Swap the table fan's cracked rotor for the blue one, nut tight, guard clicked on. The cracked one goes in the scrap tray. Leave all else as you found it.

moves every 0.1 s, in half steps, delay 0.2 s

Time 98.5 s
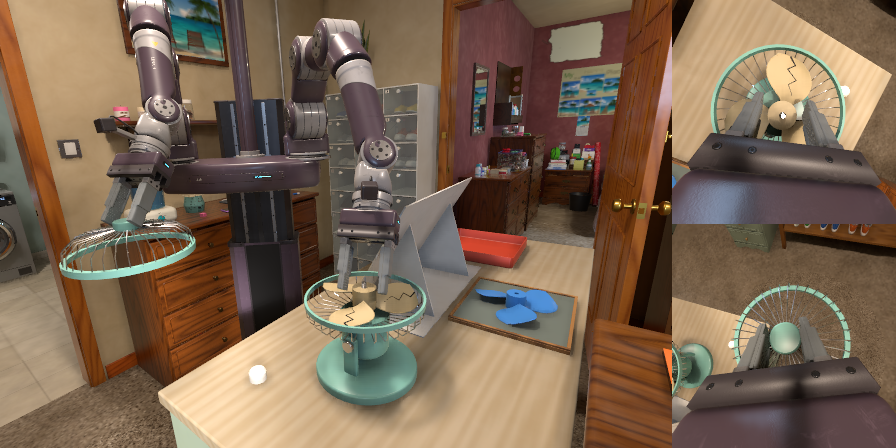C515 R400531391486577437402500522042e392431465 L503561375483587453406500534056e497454441

L499498504500500500462
hold
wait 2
L499480502
L499460504
L499444504
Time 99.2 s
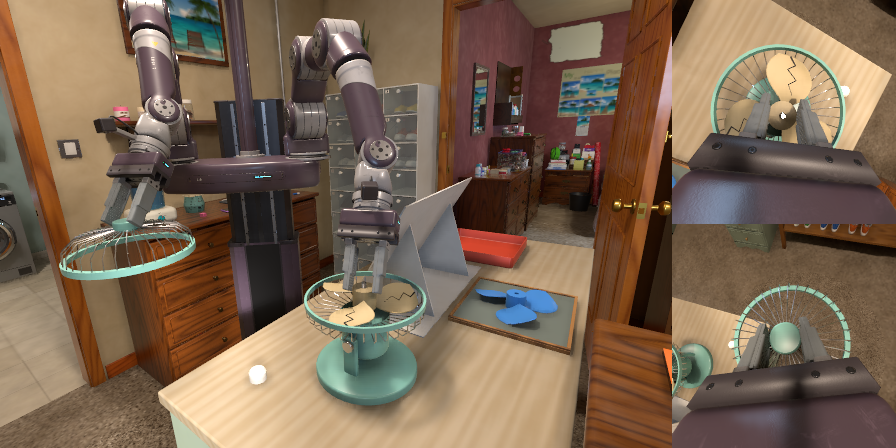C515 R400531391486577437402500522042e392431465 L503560375483587453406500534038e497453441

L504436501
L529430492500492500500
L560432483500482500500
L589454488500476500500
L606478499501474498500
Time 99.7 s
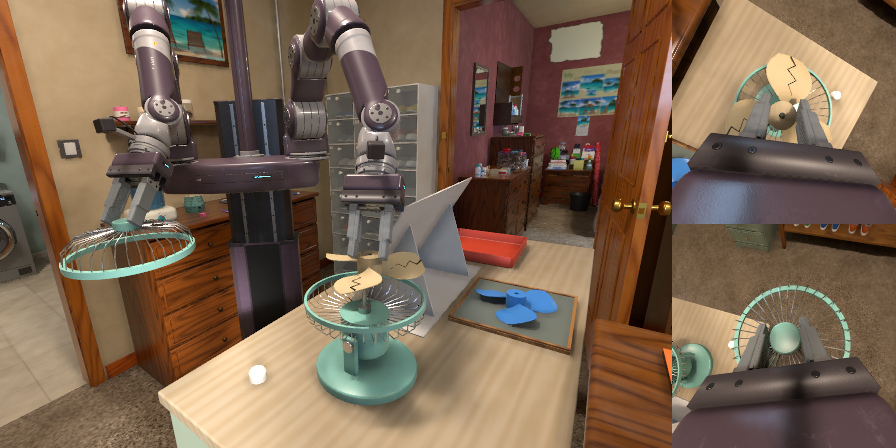C515 R400531391486577437402500522042e392431465 L509543373486587452404500527038e498441445

L610492516501472498500
L605500533500470500500
L604504546498470499500
L599508554499472497500
L597510560501472498500
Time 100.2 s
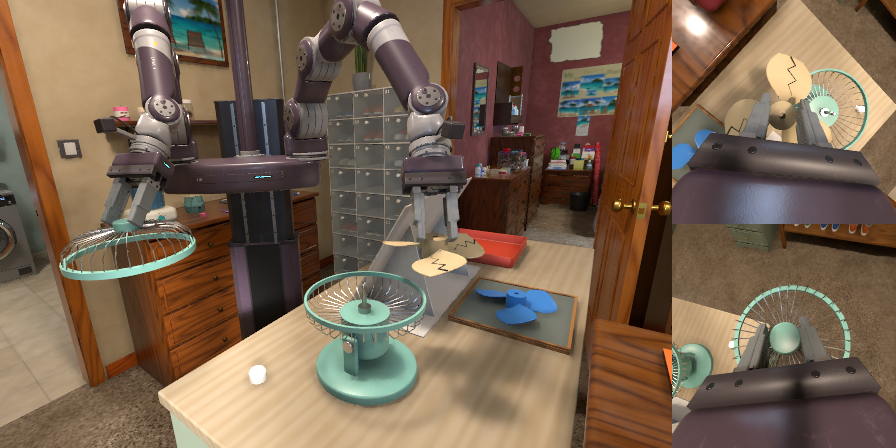C515 R400531391486577437402500522042e392431465 L541542380500587450400499499038e509442448

L593512563501472498500
L590514566501472498500
L588514571501472498500
L586514575500474500500
L584514576500474500500
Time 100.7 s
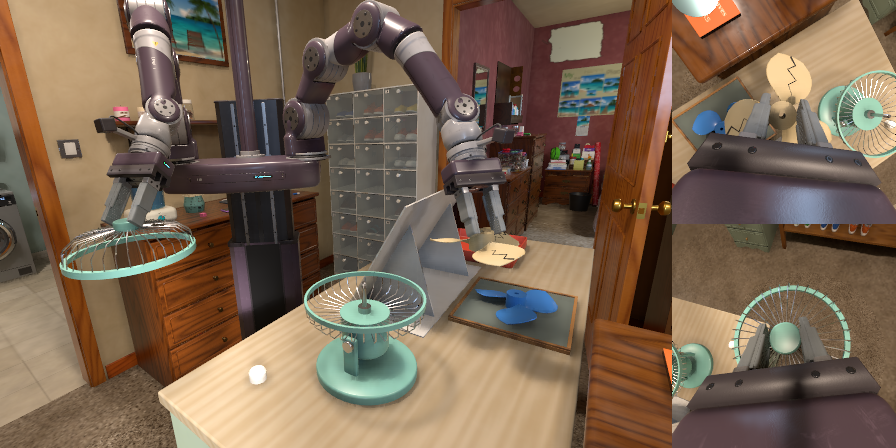C515 R400531391486577437402500522042e392431465 L564545396512587452403500476038e520444456

L581516577501474498500
L580516579501474498500
L578516580501474498500
L575516581501474498500
L575516583501474498500
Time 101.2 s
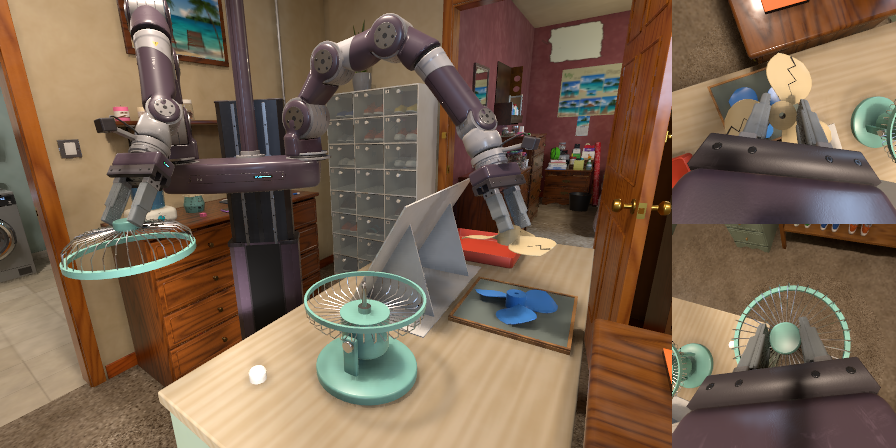C515 R400531391486577437402500522042e392431465 L588551419523587456412499452038e530449466

L574516585501474498500
L569516587501476498500
L568516589500476500500
L565516592500476500500
L564516594501478498500
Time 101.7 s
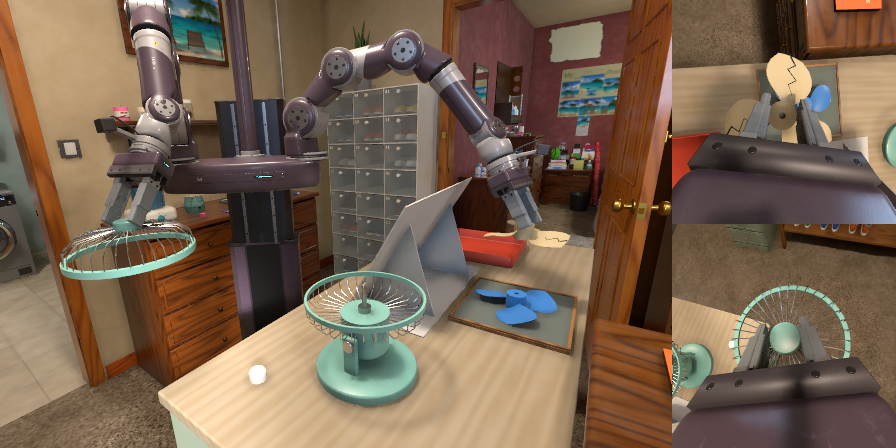C515 R400531391486577437402500522042e392431465 L606556440532587462424499435038e540455477

L559518596501478498500
L552518598501476498500
L546518600501476498500
L540518604501478498500
L530520609501478498500
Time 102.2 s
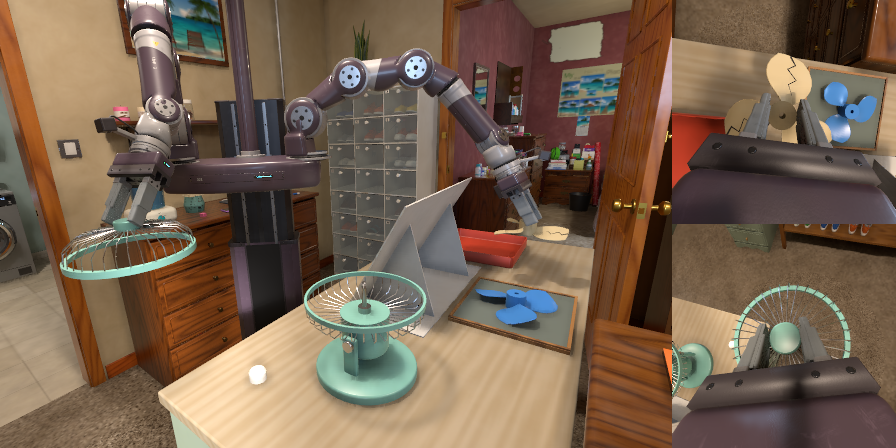C515 R400531391486577437402500522042e392431465 L621561466539587470440499420038e547463489

L519518609501478498500
L506520610500478500500
L494520612500478500500
L482522609502478501500
L473524601503480499500
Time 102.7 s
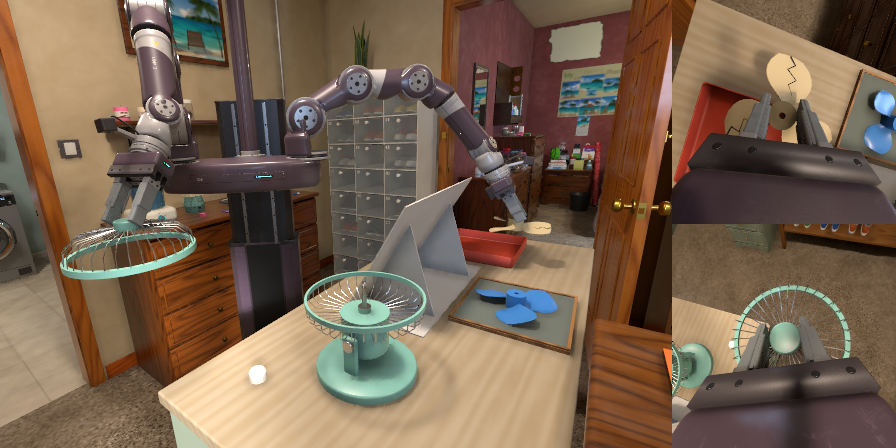C515 R400531391486577437402500522042e392431465 L625567496545587478457499410038e549468504

L468526586501482498500
L468524571500484500500
L473526547502490501500
L478528528502494501500
L489518513500496500500
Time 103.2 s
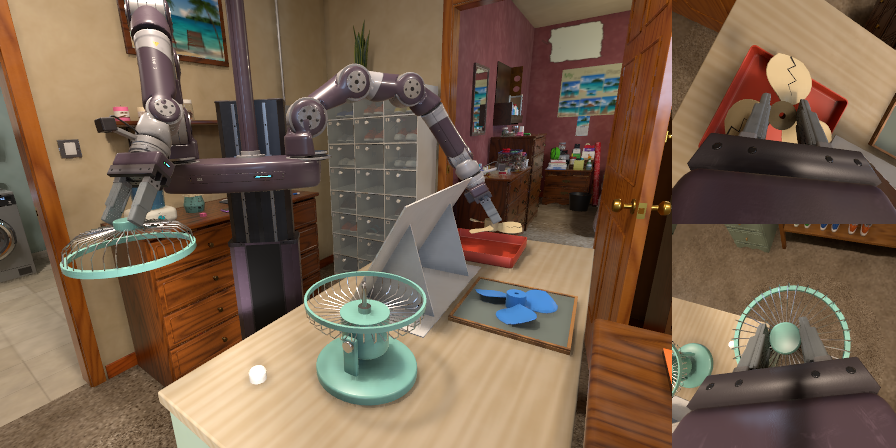C515 R400531391486577437402500522042e392431465 L618575517548587485471500404038e545471514

L494504504
hold
hold
L498496499
hold
L493506495
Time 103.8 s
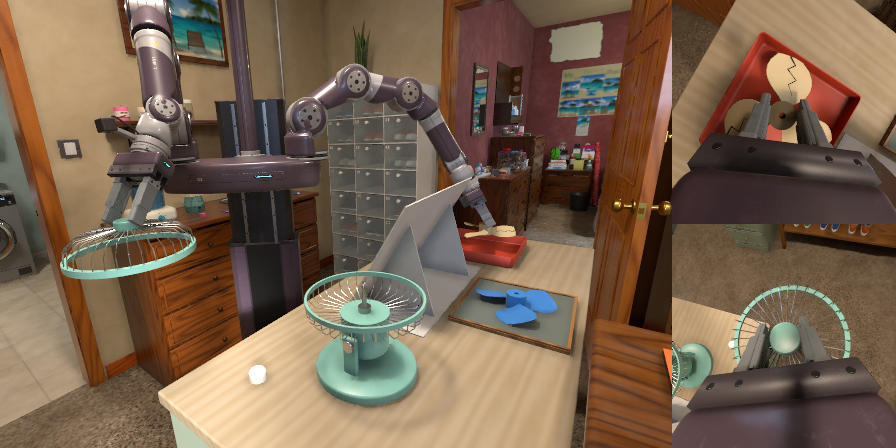C515 R400531391486577437402500522042e392431465 L617577519548587486473500404038e545473515

L482522491
L482536491
L490548494
L494548498
L498538499
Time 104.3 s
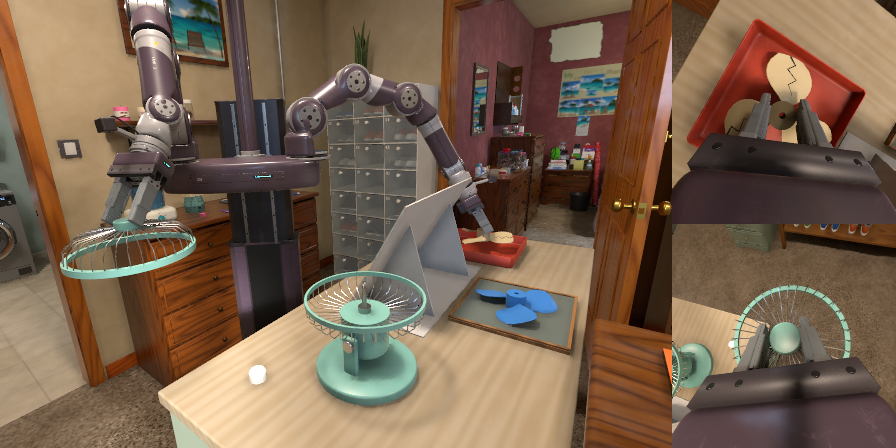C515 R400531391486577437402500522042e392431465 L614585517548587486473500404038e544479514

L499522502
L497508501
hold
hold
L498498499
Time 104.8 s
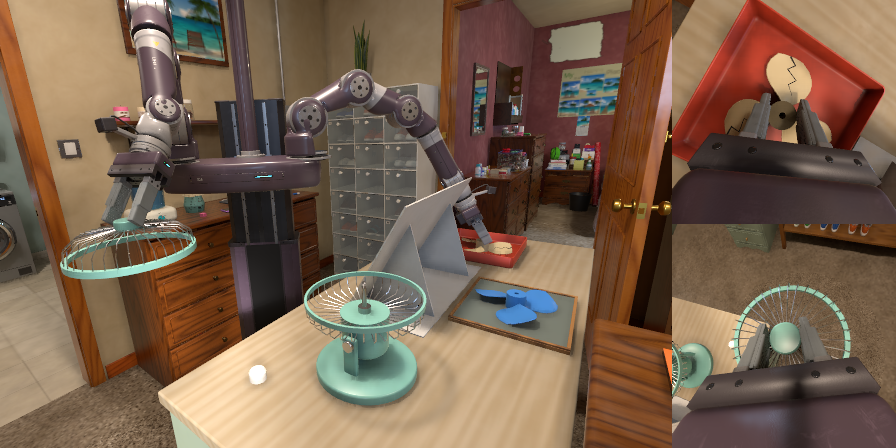C515 R400531391486577437402500522042e392431465 L614591517548587486473500404038e544485514

L498498499500500500518
hold
hold
hold
L498484499
L498460499
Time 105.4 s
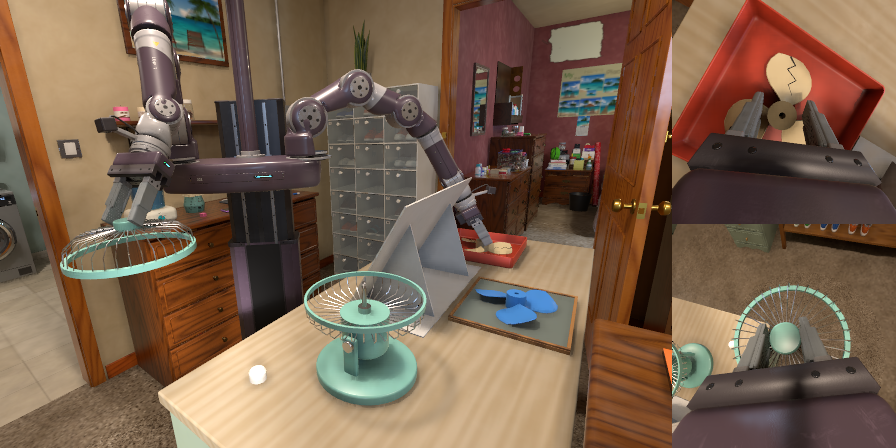C515 R400531391486577437402500522042e392431465 L614591517548587486473500404056e544485514

L502442484500508500500
L513434458500520500500
L521442431500528500500
L526458412500534500500
L528468401499536502500
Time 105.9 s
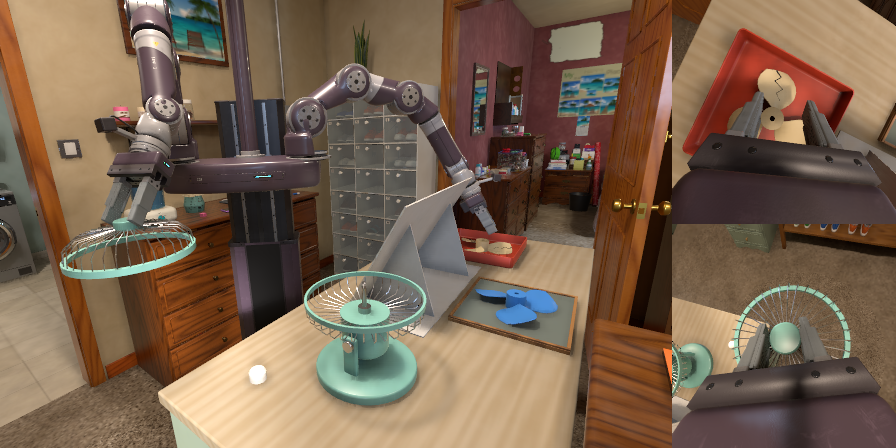C515 R400531391486577437402500522042e392431465 L617578509546587481461500408056e546474511

L529472400500536500500
L522474397500536500500
L513474397498536499500
L496474397498536499500
L478478399498534499500
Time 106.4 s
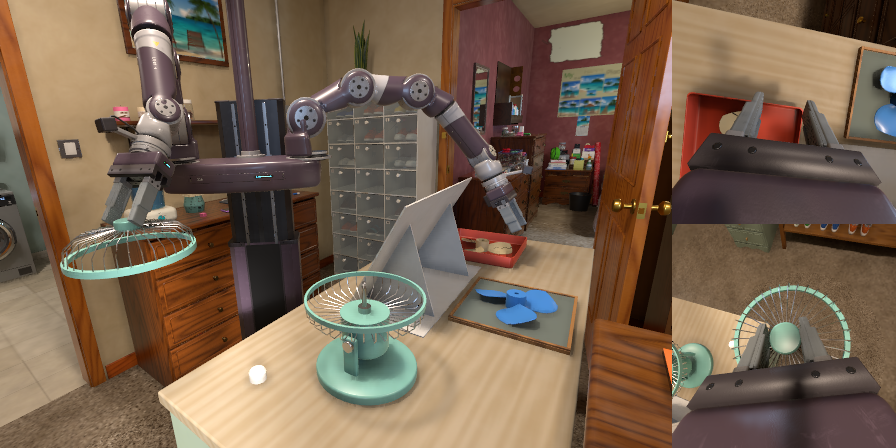C515 R400531391486577437402500522042e392431465 L624571482537587467433500425056e550473499

L464482402498534499500
L452490404500534500500
L445494405500534500500
L441498410498536499500
L442502413498536499500
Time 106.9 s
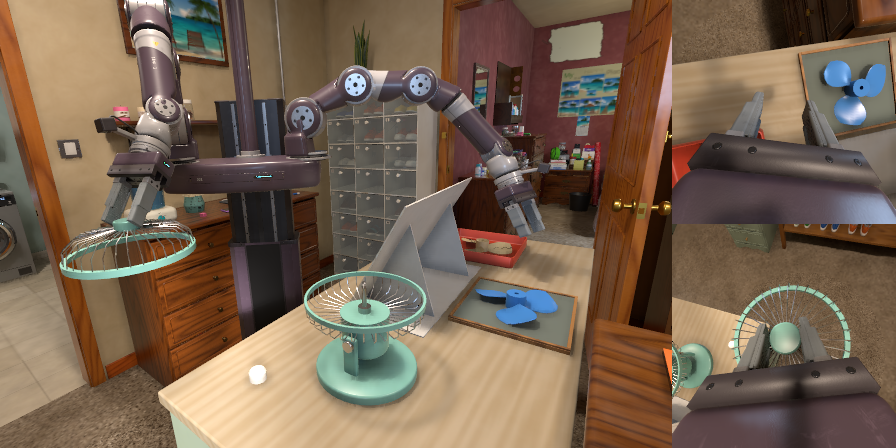C515 R400531391486577437402500522042e392431465 L615568455525587458413500450056e548470487

L440506412499534502500
L441508414499532502500
L443512417498534499500
L446516425498530499500
L454520437497526501500
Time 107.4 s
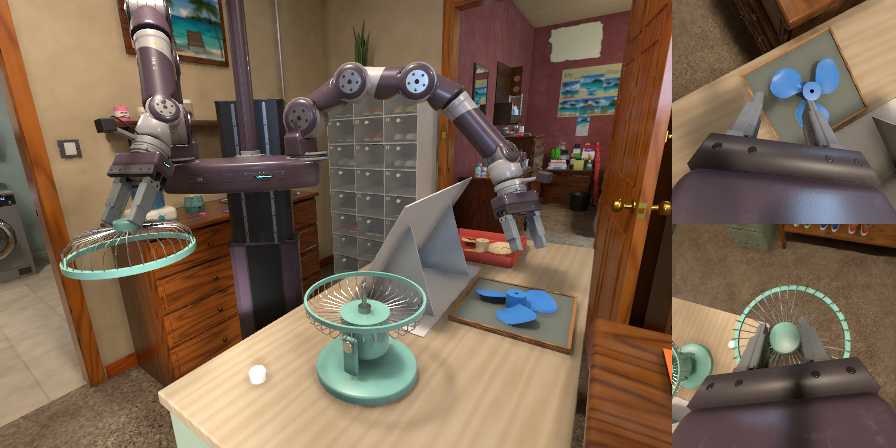C515 R400531391486577437402500522042e392431465 L600570431510587452402500481056e545471474

L466524454499520502500
L477528471500514500500
L488520487498508499500
L493508495
hold
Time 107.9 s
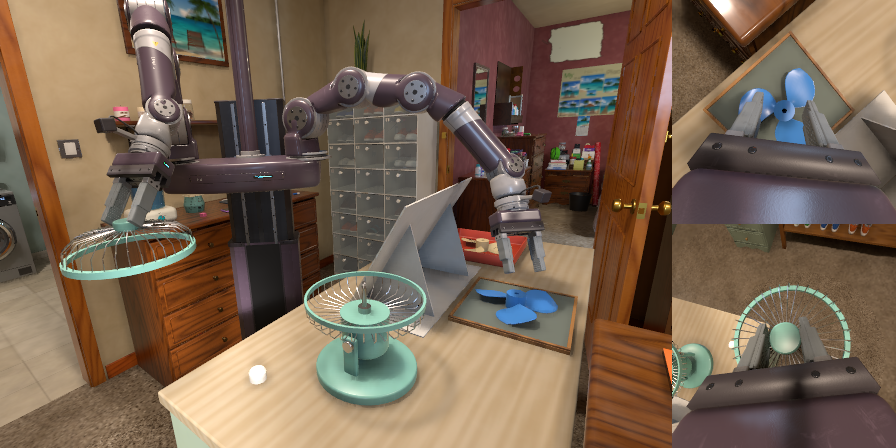C515 R400531391486577437402500522042e392431465 L592577419501587451400500497056e544478468

hold
L499496504
hold
hold
L499496502
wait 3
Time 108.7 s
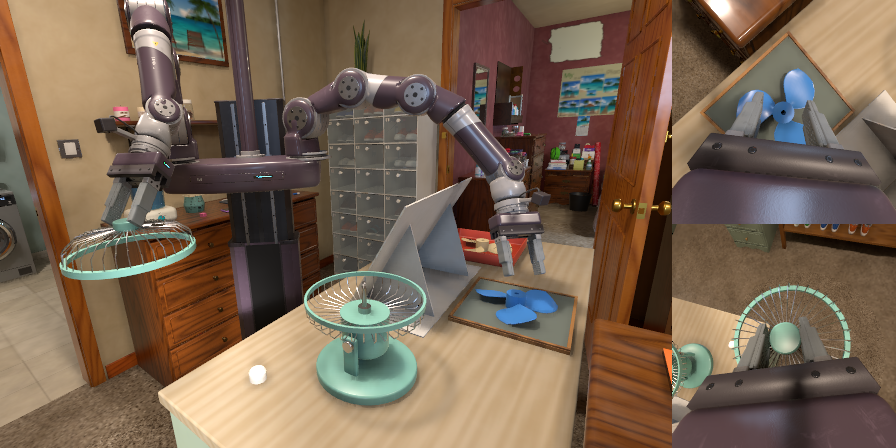C515 R400531391486577437402500522042e392431465 L592577419501587450400500497056e545478468

L492518503
L488536502
L491544501
L497542501
L499536504
L499524504
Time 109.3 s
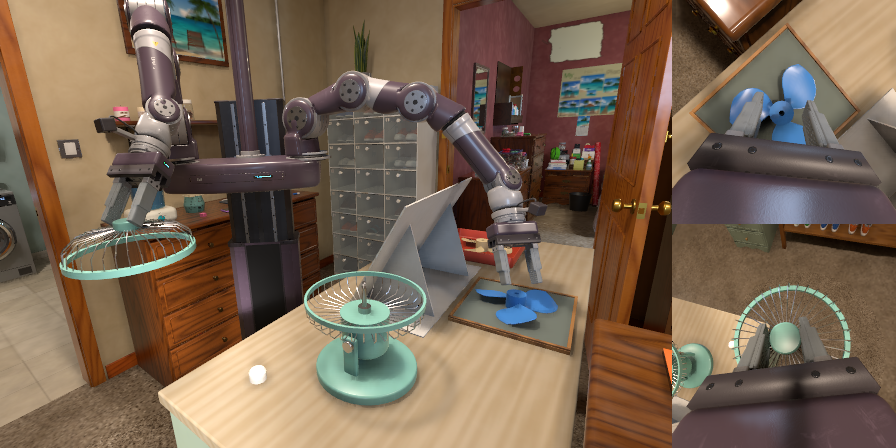C515 R400531391486577437402500522042e392431465 L590585419501587450400500498056e545486467

L497510501
hold
hold
hold
hold
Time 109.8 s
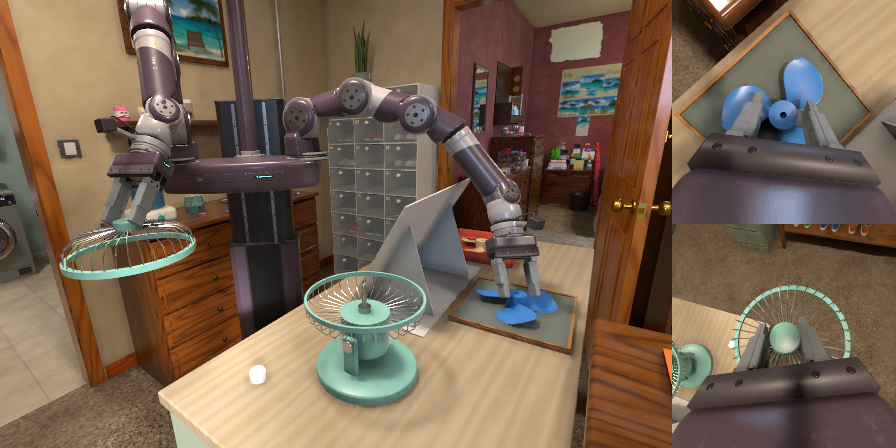C515 R400531391486577437402500522042e392431465 L590590419501587450400500497056e545489467

L499496504500500500460
L499496504500500500460
L497498501500500500460
L497498501
hold
hold
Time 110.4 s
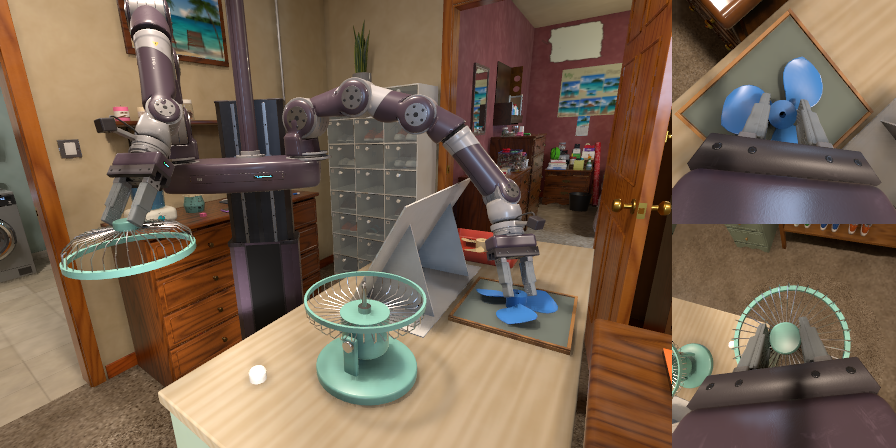C515 R400531391486577437402500522042e392431465 L591590419501587450400500497039e545489467

hold
hold
L497498501
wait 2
L496472499
L493442495
L481426477500504500500
L468422455500508500500
L455428439500512500500
L443438432500514500500
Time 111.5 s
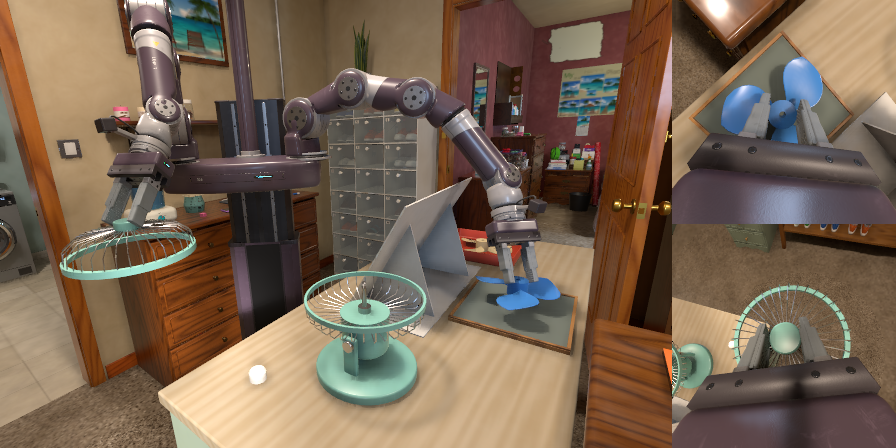C515 R400531391486577437402500522042e392431465 L587574412500587450400501501039e542476464

L432442432500514500500
L426446438499514502500
L421446443499514502500
L418446446500516500500
L415448449500516500500
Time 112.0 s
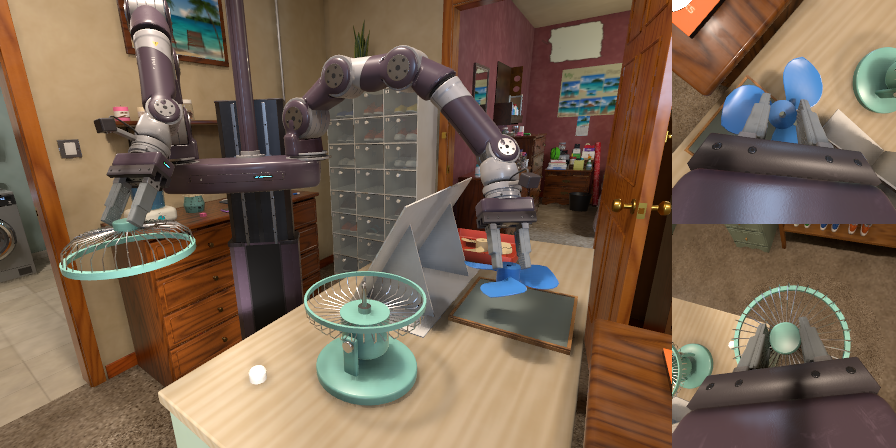C515 R400531391486577437402500522042e392431465 L570562396494587451401500512039e532463454

L413452455499514502500
L407452457499512502500e447462481
L407452459499512502500e446464485
L403454462499512502500
L403458468500512500500
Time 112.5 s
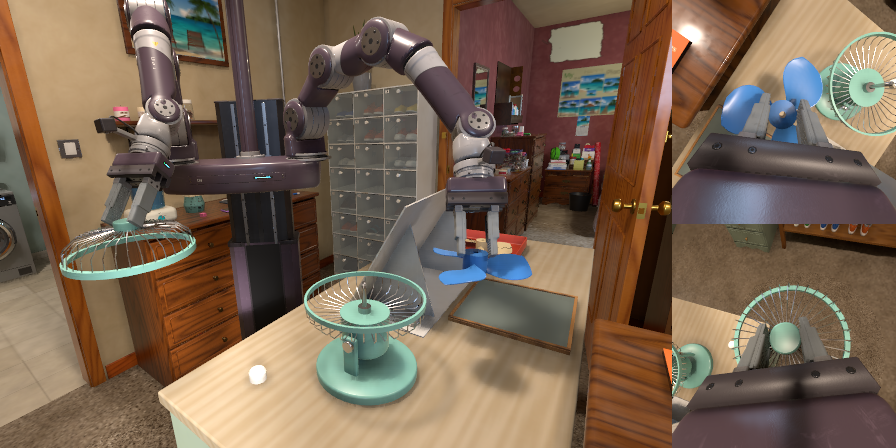C515 R400531391486577437402500522042e392431465 L547549382488587452403500524039e519451448

L399464473500512500500
L397468477499510502500
L396478487499508502500
L398492496499508502500
L410506505
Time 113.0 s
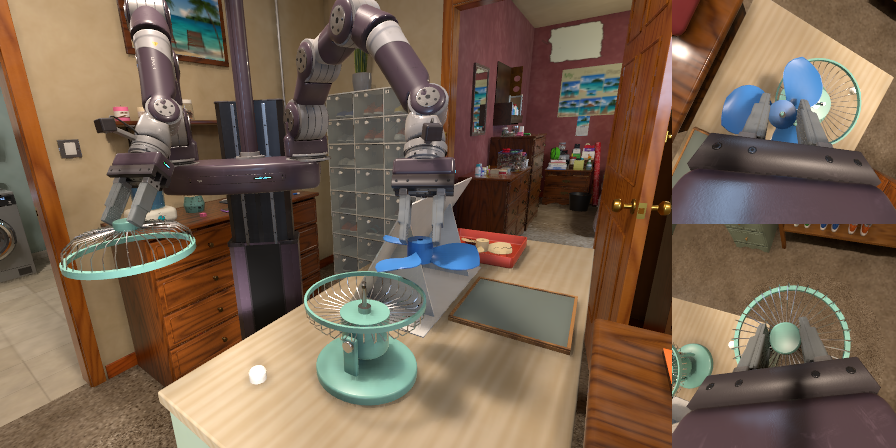C515 R400531391486577437402500522042e392431465 L520541374484587453406500533039e504442446

L429518511
L452526511500498500500
L473528509500496500500
L489518506
hold
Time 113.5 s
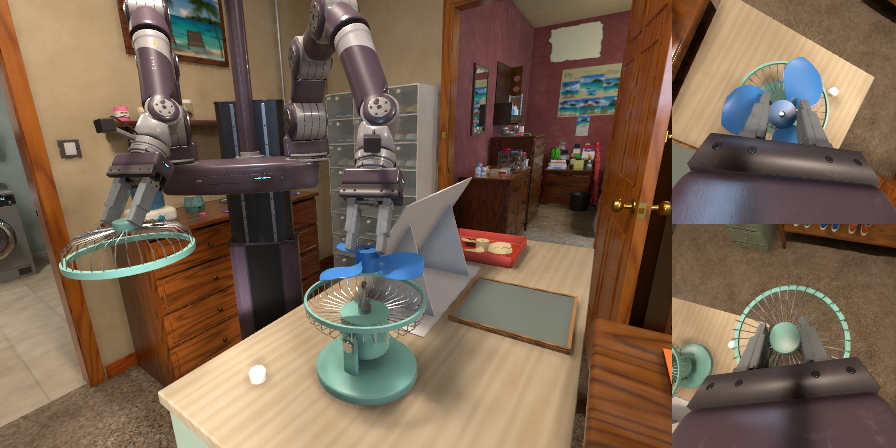C515 R400531391486577437402500522042e392431465 L503546376483587453406500534039e496442445

hold
hold
L496502500
L496508500
L497508501
L497506501
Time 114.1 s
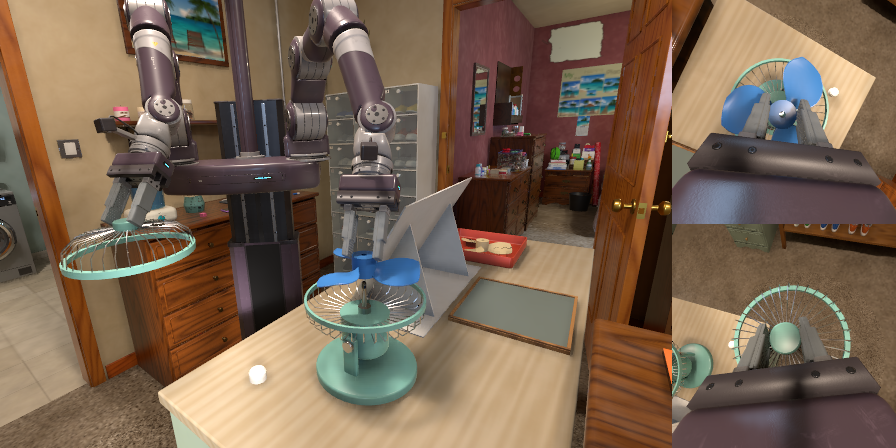C515 R400531391486577437402500522042e392431465 L503548376483587453406500534039e496443444

L499506502
L499506504
L499506504
L499506502
hold
